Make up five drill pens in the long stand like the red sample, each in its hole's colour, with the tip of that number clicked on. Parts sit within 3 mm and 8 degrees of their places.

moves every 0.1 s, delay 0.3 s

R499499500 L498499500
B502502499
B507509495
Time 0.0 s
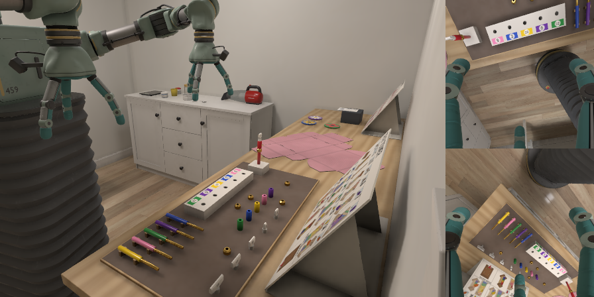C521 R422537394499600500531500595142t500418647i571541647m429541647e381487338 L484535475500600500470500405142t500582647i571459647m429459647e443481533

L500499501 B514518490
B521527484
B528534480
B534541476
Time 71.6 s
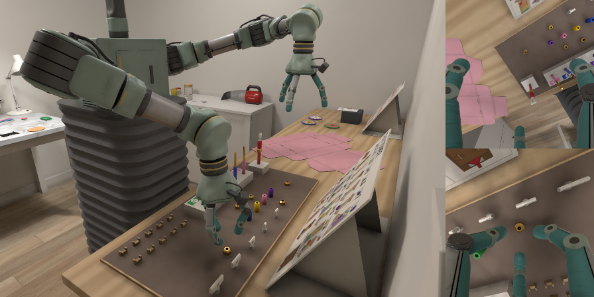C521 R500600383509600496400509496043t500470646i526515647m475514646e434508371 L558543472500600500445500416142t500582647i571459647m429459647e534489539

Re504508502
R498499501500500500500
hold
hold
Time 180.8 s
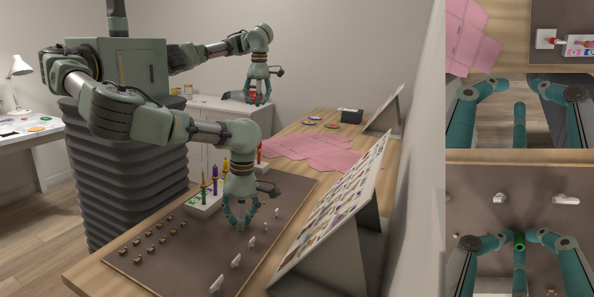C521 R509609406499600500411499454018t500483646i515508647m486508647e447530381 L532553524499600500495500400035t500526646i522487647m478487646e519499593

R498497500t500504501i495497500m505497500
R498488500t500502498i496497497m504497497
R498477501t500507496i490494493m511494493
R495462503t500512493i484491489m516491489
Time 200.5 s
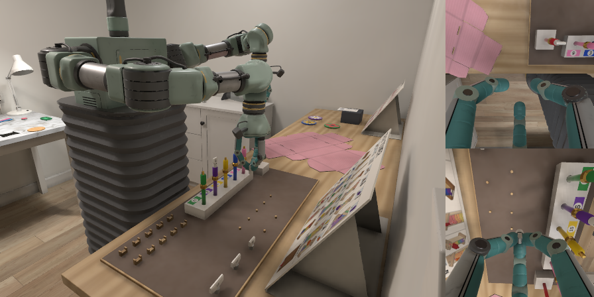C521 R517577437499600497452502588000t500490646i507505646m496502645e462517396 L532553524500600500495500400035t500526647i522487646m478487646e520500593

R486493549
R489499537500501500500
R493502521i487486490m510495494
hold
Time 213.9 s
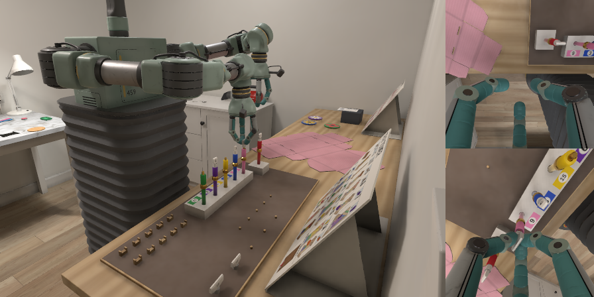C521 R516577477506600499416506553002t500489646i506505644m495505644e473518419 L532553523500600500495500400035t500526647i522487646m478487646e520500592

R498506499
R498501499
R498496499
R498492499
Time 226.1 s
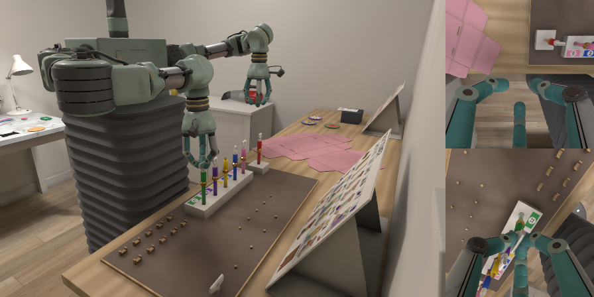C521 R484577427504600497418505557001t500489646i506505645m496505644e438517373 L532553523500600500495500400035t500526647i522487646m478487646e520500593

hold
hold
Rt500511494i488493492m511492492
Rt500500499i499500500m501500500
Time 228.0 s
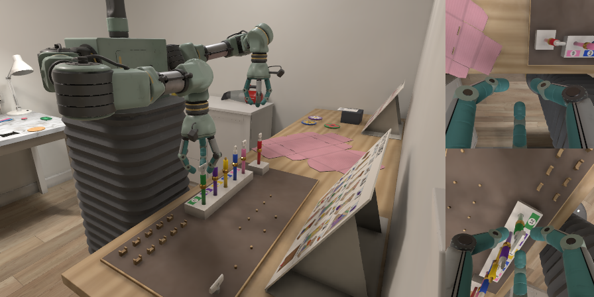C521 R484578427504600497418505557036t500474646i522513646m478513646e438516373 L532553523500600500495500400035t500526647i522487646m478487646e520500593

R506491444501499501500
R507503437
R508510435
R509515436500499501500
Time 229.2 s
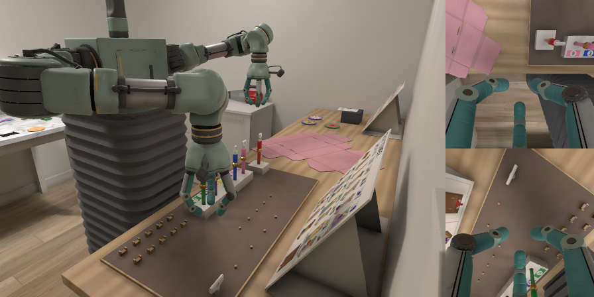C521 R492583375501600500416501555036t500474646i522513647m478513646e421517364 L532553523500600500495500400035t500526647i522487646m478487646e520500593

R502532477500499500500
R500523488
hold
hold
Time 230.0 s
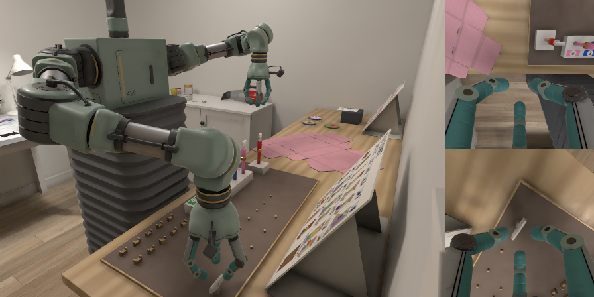C521 R494600357501600501415500553036t500474646i522513647m478513646e425526367 L532553523500600500495500400035t500526647i522487646m478487646e520500593

hold
R499499501
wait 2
R499509500500501501500t500504500i496498500m504497500
R498518499500502501500
R498523499t500504500i496498500
R498519500t500504500i496498500m504498500
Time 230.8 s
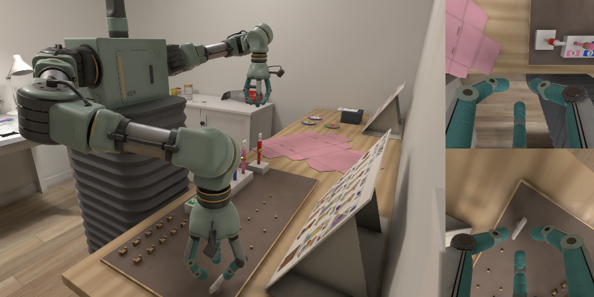C521 R494601357501600500416500554035t500475646i522512647m478513646e425526367 L532553523500600500495500400035t500526647i522487646m478487646e520500593

R499511500499501500500t500504500i496498500m504498500
R499505500t500504500i496498500m504498500
Rt500504500i496497500m504498500
R498500500500500500500t500504500i496497500m504498500
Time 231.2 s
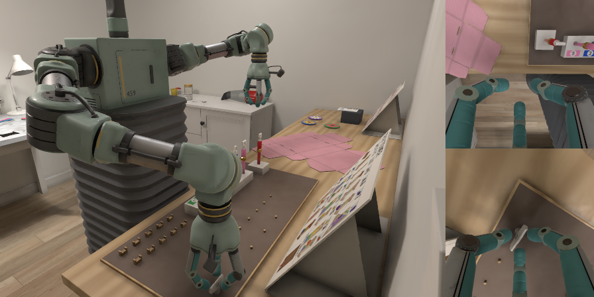C521 R494608357500600500417499555024t500480646i517510647m483510646e427530368 L532553523500600500495500400035t500526647i522487646m478487646e520500593

Rt500504500i496497500m504498500
Rt500504500i495498500m504497500
Rt500504500i495498500m504497500
Rt500499500i495497500m504497500
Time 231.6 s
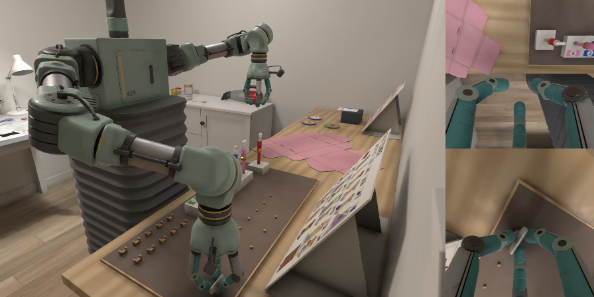C521 R494609357499600500417500555013t500486646i512507647m488507647e427531368 L532553523500600500495500400035t500526647i522487646m478487646e520500593

Rt500499500i500499500m505497500
R499497501i501500499m505497499
R499489501m506496499
R499478503t500508496i489493494m509494494
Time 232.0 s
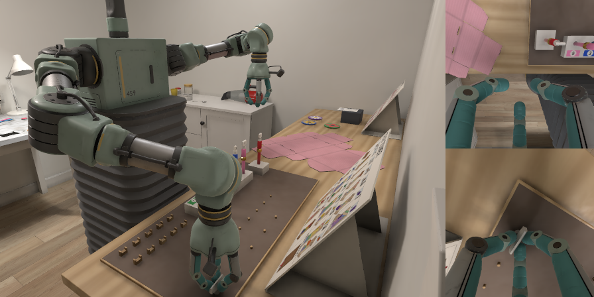C521 R494609357499600500417499555008t500485647i509506648m491506647e427531368 L532553523500600500495500400035t500526647i522487646m478487646e520500593

R500466511t500516492i479487487m517489487
R500459523500500499500t500522487i473484480m523486480
R501457537
R502460548499500499500t500520488m523487480
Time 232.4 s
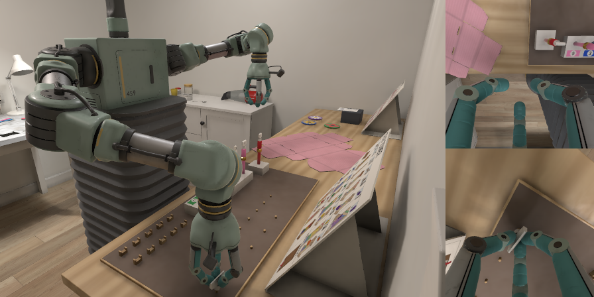C521 R494603358499600500417500555003t500486646i506504645m495503646e426527367 L532553523500600500495500400035t500526647i522487646m478487646e520500593

R503465555499499499500
R503470559
R503473561500500499500
R503475562500500499500
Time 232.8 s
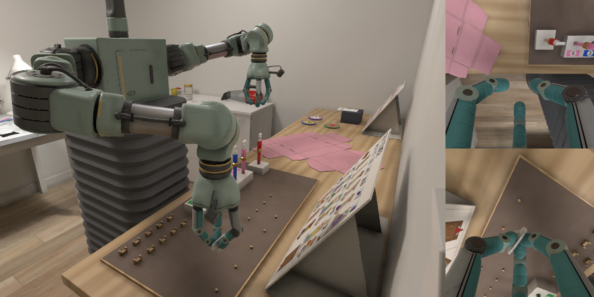C521 R495589372501600499417502555001t500487646i506504645m495503645e425519366 L532553523500600500495500400035t500526647i522487646m478487646e520500593

R502478563500500499500
R502480563500500499500
R502481563500500499500
R503482563500500499500e530498518
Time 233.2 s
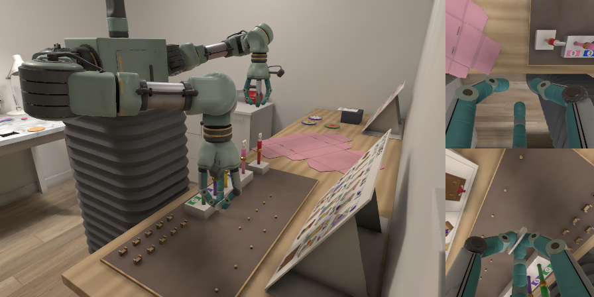C521 R497581394502600498416503555001t500487646i506504645m495503645e430515368 L532553523500600500495500400035t500526647i522487646m478487646e520500593

R503484563
R503485564500500499500
R502487564500500499500
R502488564
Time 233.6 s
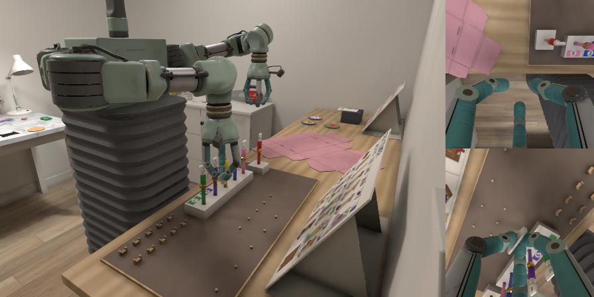C521 R498575416503600497417504555001t500487646i506504645m495503645e440514374 L532553523500600500495500400035t500526647i522487646m478487646e520500593

R502490562500499499500
R501493558500499499500
R501498547
R500502535500500499500
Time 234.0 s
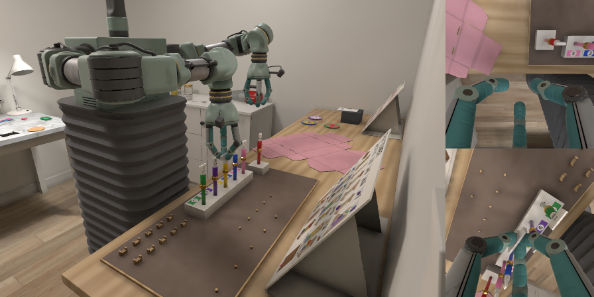C521 R499571438504600496416505555001t500487646i506504645m495503645e452512385 L532553523500600500495500400035t500526647i522487646m478487646e520500593

R499503520
hold
hold
hold
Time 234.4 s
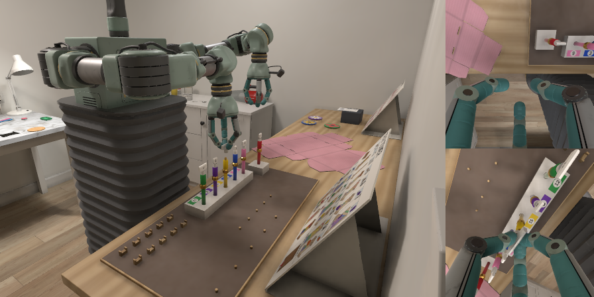C521 R499571452505600496416507554001t500487646i506504645m495503645e460513394 L532553523500600500495500400035t500526647i522487646m478487646e520500592

hold
hold
hold
R499504500501498501500
R498510500501496503500
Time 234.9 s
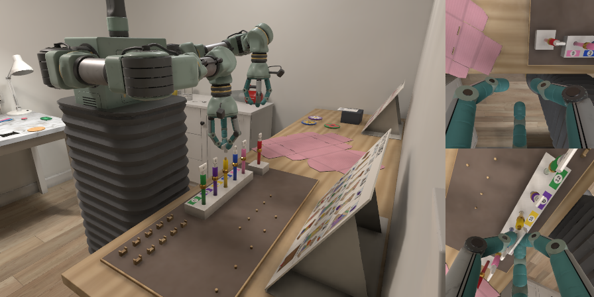C521 R499571452505600496416506554001t500487646i506504645m495503645e460513394 L532553523500600500495500400035t500526647i522487646m478487646e520500592

R498512500
R498509500
R499506499
R499506499
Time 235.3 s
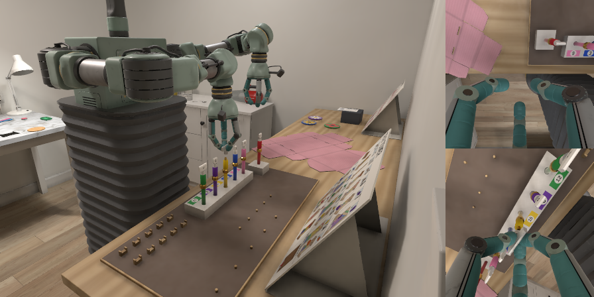C521 R499574452503600497414504552001t500487646i506504645m495503645e460515394 L532553523500600500495500400035t500526647i522487646m478487646e520500592

R499508499
R498510500
R498513500
R497516500t500519489
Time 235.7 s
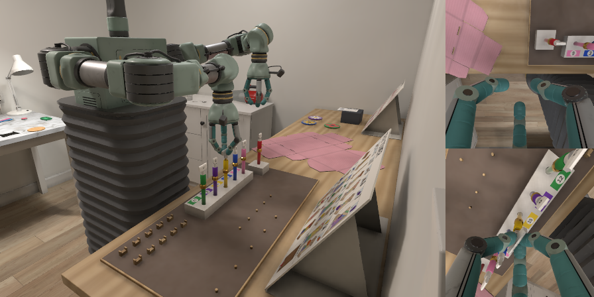C521 R499577452503600497414504551001t500487646i506504645m495503645e460517394 L532553523500600500495500400035t500526647i522487646m478487646e520500592

R498515499m523486481
R498510499
R498506499
R498501499
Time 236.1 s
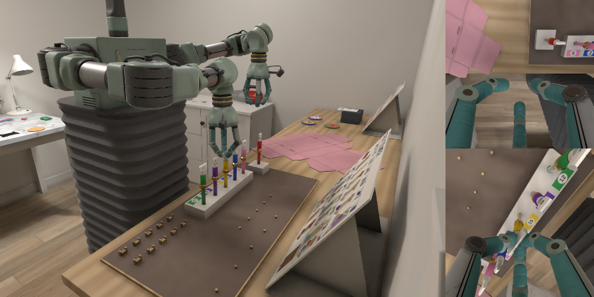C521 R499579453504600497414505551001t500488645i505504645m495503645e460518394 L532553524500600500495500400035t500526647i522487646m478487646e520500592

R498496499
R498492499
R498490500
R498490500
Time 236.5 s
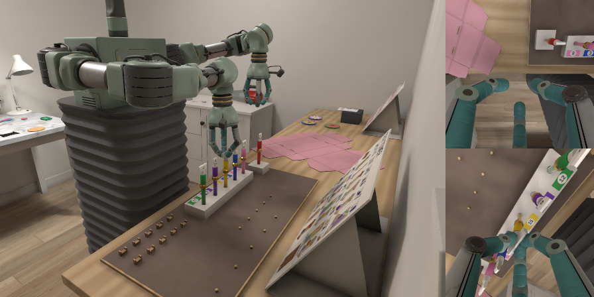C521 R499578452503600497414504551001t500488645i505504645m495503645e460518394 L532553523500600500495500400035t500526647i522487646m478487646e520500592

R497493500
R498496500
hold
hold
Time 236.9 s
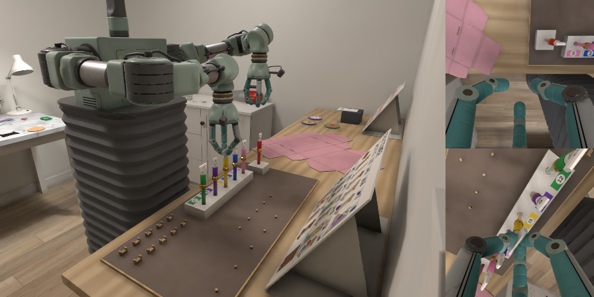C521 R499576452503600497414504551001t500488645i505504645m495503645e460516394 L532553523500600500495500400035t500526647i522487646m478487646e520500592

hold
R498503500
R498506500
R498507500
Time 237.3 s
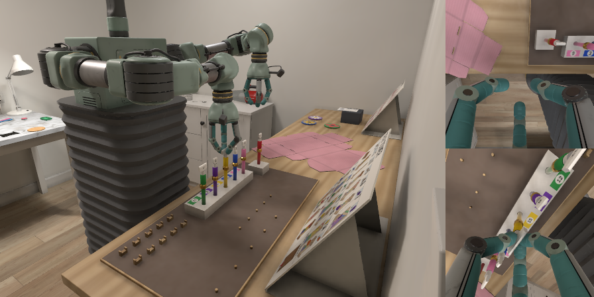C521 R499576452503600497414504551001t500488645i505504645m495503645e460516394 L532553523500600500495500400035t500526647i522487646m478487646e520500592

R499505500
hold
hold
hold
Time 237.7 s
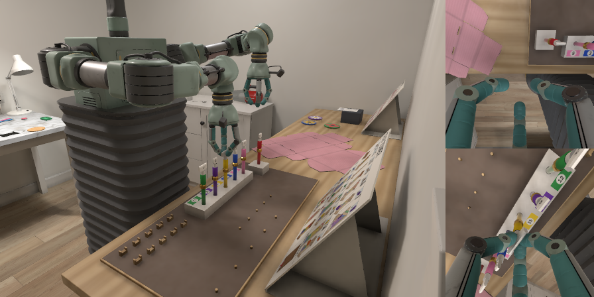C521 R499578452503600497414504551001t500488645i505504645m495503645e460517394 L532553523500600500495500400035t500526647i522487646m478487646e520500592

hold
hold
R498499499
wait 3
Rt500510495i487492492m512493492
Rt500499500i499500500m501500500
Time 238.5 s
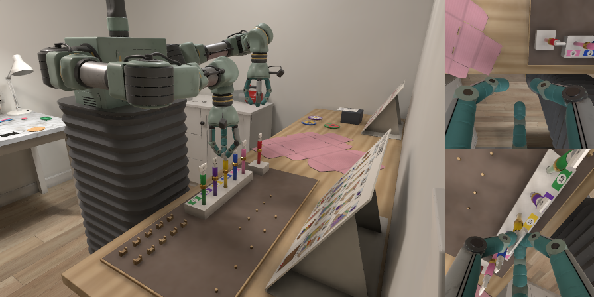C521 R499578452503600497414504551001t500487645i505504645m495504645e460517394 L532553523500600500495500400035t500526647i522487646m478487646e520500592

Rt500498500i501501500m499501500
Rt500498500i502501500m498501500
Rt500497499i503501499m497501499
Rt500492500i510505500m490505500
Rt500486501i514507501m486508501
Rt500490501
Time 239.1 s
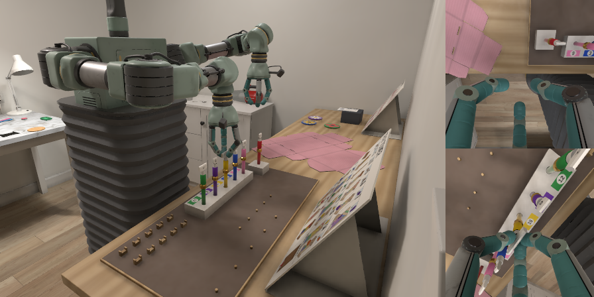C521 R499578452503600497414504551007t500484646i507506646m493505646e460517394 L532553523500600500495500400035t500526647i522487646m478487646e520500592

Rt500497501i508504501
Rm496502500
hold
hold
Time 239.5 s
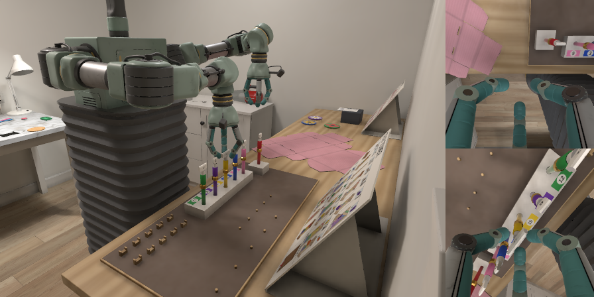C521 R499578452503600497414504551033t500472646i520512646m480512647e460517394 L532553523500600500495500400035t500526647i522487646m478487646e520500592

R498493500500499500500i501500500
R498483500
R498475500500494500500
R499474499500487501500
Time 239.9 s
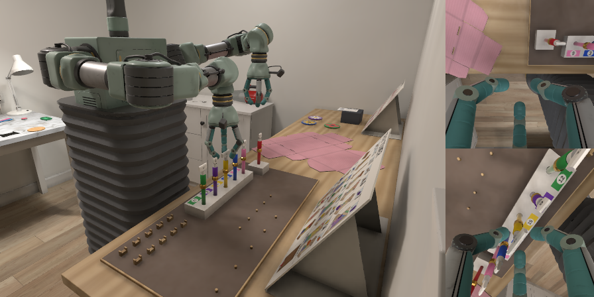C521 R499578452502600497414504551036t500474647i522513647m478513647e460517394 L532553523500600500495500400035t500526647i522487646m478487646e520500592

R499475498500480501500
R500477498501477501500
R501477498501476501500
R501477498501476501500e499484501
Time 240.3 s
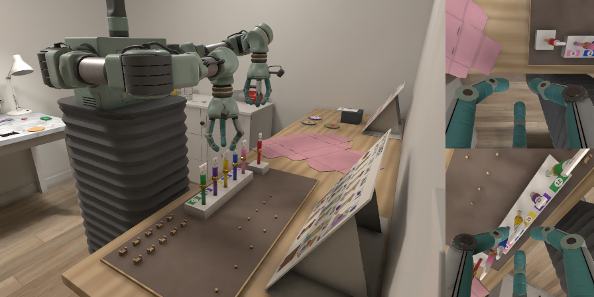C521 R499570452502600497408503540036t500474647i522513647m478513647e460511394 L532553523500600500495500400035t500526647i522487646m478487646e520500592

R502477498500476500500
R502477498500476500500
R503477497500476500500
R503478497500476501500
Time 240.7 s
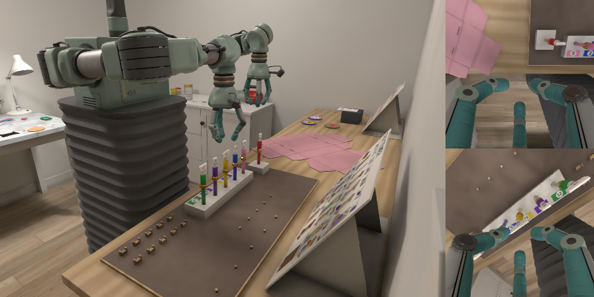C521 R500562452501600499401502512036t500474647i523513647m478513647e459504394 L532553523500600500495500400035t500526647i522487646m478487646e520500592

R503478496500476501500
R503478496500476501500
R504478495501477501500
R505480495501477500500
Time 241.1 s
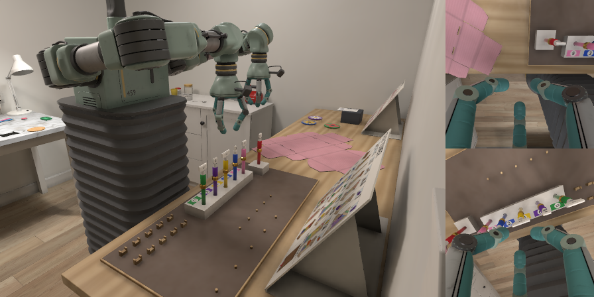C521 R502555451501600500401501483036t500474647i523513647m478513647e458497395 L532553523500600500495500400035t500526647i522487646m478487646e520500592

R505485496500482500500
R502491497500489500500
R500496499
hold
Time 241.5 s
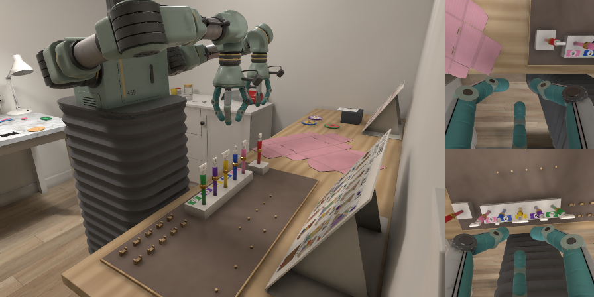C521 R504548449500600501409500457036t500474647i523513647m478513647e457491395 L532553523500600500495500400035t500526647i522487646m478487646e520500592

hold
hold
hold
hold
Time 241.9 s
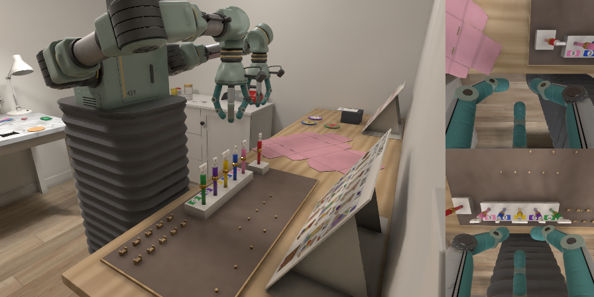C521 R504548449500600501411500454036t500474647i523513647m478513647e457490396 L532553523500600500495500400035t500526647i522487646m478487646e520500592

hold
hold
hold
hold
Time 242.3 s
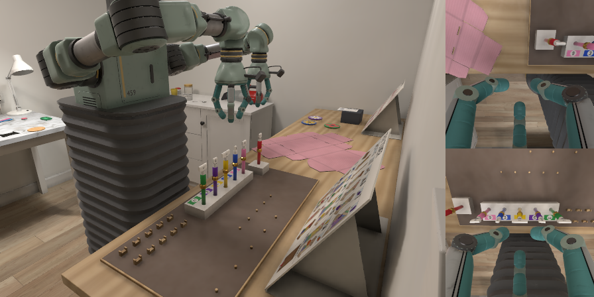C521 R504548449500600501411500454036t500474647i523513647m478513647e457490396 L532553523500600500495500400035t500526647i522487646m478487646e520500592

hold
hold
hold
hold
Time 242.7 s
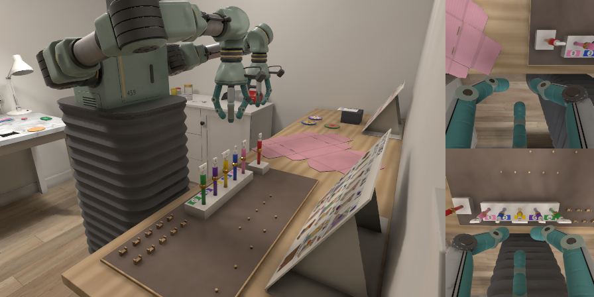C521 R504548449500600501411500454036t500474647i523513647m478513647e457490396 L532553523500600500495500400035t500526647i522487646m478487646e520500592

done
